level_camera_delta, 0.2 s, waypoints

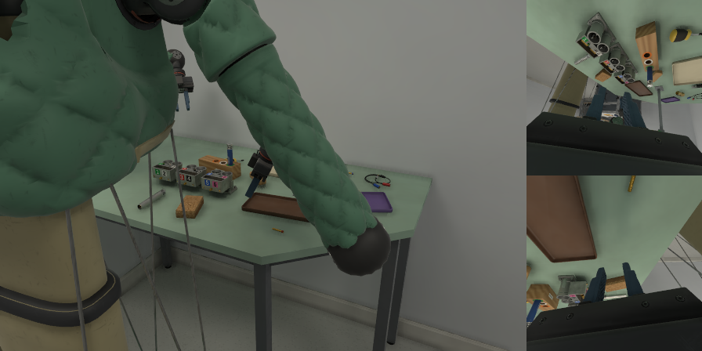R -46 557 1161, -43 90 8, -19 0 -98, 30. L -316 398 1576, 21 75 -62, 95 0 31, 30. Base. Camera 658, -1 40 92, 100 1 0

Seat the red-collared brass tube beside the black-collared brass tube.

R540504465502516506500 L500500500 B500500500
